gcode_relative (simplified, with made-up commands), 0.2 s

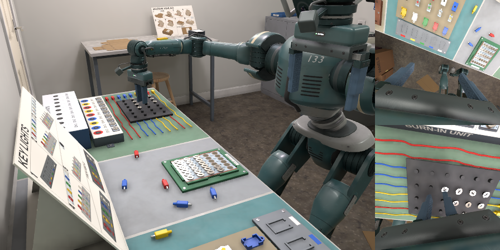R 444 -496 57, 0 0 -100, 20 -98 0, 26. L 456 322 308, 0 0 -100, 0 -100 0, 110. Base. Camera 950 663 501, -48 -77 -41, -84 54 -3

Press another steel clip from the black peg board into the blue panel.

T1 G91 G1 X-0.5 Y-15.6 Z-8.2 A-0.2 B0.0 C-2.2 S26.2
